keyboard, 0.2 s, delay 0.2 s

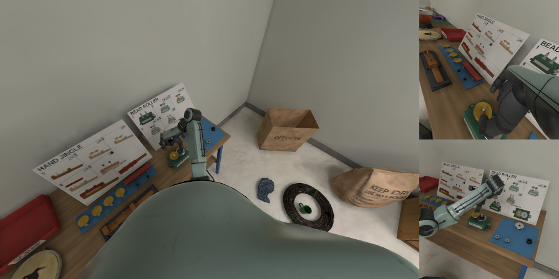R -219 712 413, -5 94 -35, -98 2 20, 39, tips 18 17 141, 19 97 143, 8 53 86, -13 50 76. Camera 842, 0 82 57, 100 0 0

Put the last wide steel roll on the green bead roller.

> z5 thumb 1 -3 2 index 2 4 3 middle 0 0 5
